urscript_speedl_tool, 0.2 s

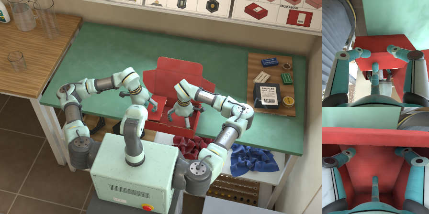R 84 1536 1112, -1 100 -1, -68 -1 -74, 100, tips 0 -58 147, 51 29 147, -51 29 147. L -86 1469 1134, 30 95 0, -23 8 97, 44, tips 0 39 146, 18 -11 139, -25 -15 144. Base. Camera 1553, -1 79 62, 100 1 0

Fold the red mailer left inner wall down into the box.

speedl(in_tool([0.000, 0.003, -0.002, 0.00, 0.00, 0.00]), a=5) # right
rq_move(101) # right
set_thumb([0.000, 0.000, 0.000]) # right
set_index([-0.005, 0.005, 0.000]) # right
set_middle([0.000, 0.000, 0.000]) # right
speedl(in_tool([-0.005, 0.033, 0.044, -0.15, 0.43, -0.03]), a=5) # left
rq_move(107) # left
set_thumb([0.000, -0.004, -0.002]) # left
set_index([0.020, -0.013, 0.003]) # left
set_middle([-0.044, -0.025, -0.001]) # left
set_base([0.000, 0.000, 0.00])
